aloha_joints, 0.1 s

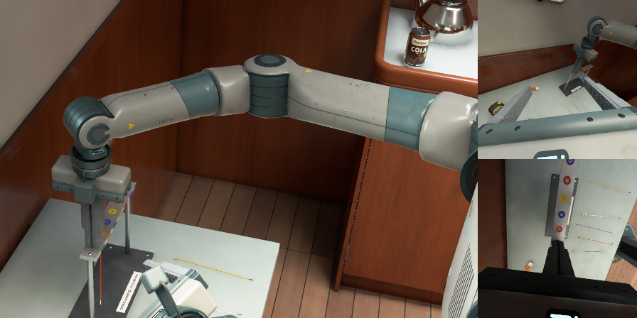R joints 82 26 -84 70 -98 90 133, 739 -190 218, 0 0 -100, -100 0 0, 3. L joints 37 31 -18 137 -127 86 38, 589 114 399, 64 -60 -49, -50 -80 33, 128. Torso joints 866. Camera 329 855 1215, 12 -80 -58, -98 -20 8
[0.639, 0.533, -0.312, 2.397, -2.224, 1.505, 0.655, 1.00, 1.423, 0.451, -1.462, 1.214, -1.717, 1.565, 2.324, 0.02, 0.866]

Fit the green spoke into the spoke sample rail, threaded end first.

[0.639, 0.533, -0.312, 2.397, -2.224, 1.505, 0.655, 1.00, 1.417, 0.450, -1.464, 1.212, -1.721, 1.558, 2.324, 0.03, 0.866]
